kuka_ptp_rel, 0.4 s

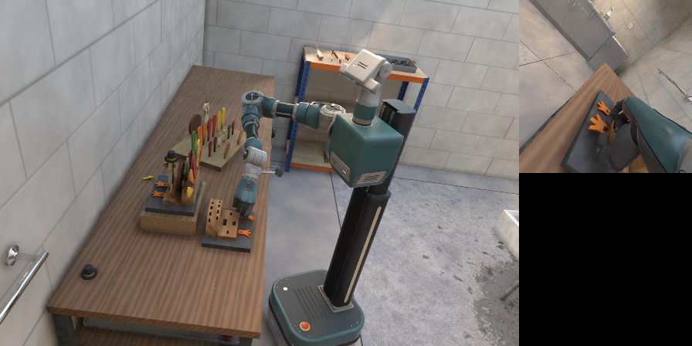R joints 81 49 -101 122 53 -34 19, 455 9 39, 20 11 -97, 36 91 17, 7, tips 19 32 107, 18 62 107, 6 45 63, -10 43 56, -22 42 51. Torso joints 645. Base. Camera 907 1035 960, -36 -76 -54, -93 35 13

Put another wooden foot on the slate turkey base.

PTP_REL {A1 2.85, A2 -1.51, A3 -3.81, A4 -3.69, A5 10.59, A6 4.13, A7 -10.07}
GRIP(0.0)
SET_thumb({thumb_x -1.3, thumb_y -0.4, thumb_z -0.3})
SET_index({index_x 0.2, index_y 0.0, index_z -1.3})
